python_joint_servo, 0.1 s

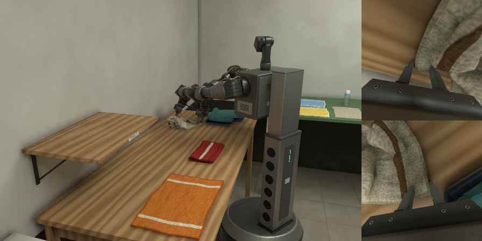R joints 92 -16 -116 72 -61 -10 -12, 561 98 17, 34 7 -94, 20 -98 0, 38. L joints 73 -1 -47 21 -56 -64 -57, 753 190 18, 30 29 -91, -70 72 0, 41. Torso joints 693. Base. Camera -1174 1568 765, 76 -57 -31, -60 -80 -2
right.servo_j([1.613, -0.274, -2.027, 1.258, -1.064, -0.168, -0.205])
right.gripper.move(0.038)
left.servo_j([1.268, -0.021, -0.826, 0.368, -0.981, -1.117, -0.993])
left.gripper.move(0.041)
torso.move(0.693)
base.move(0.000, 0.000, 0.000)

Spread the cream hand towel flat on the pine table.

right.servo_j([1.604, -0.286, -2.033, 1.232, -1.064, -0.156, -0.216])
right.gripper.move(0.028)
left.servo_j([1.262, -0.019, -0.831, 0.363, -0.967, -1.109, -1.005])
left.gripper.move(0.031)
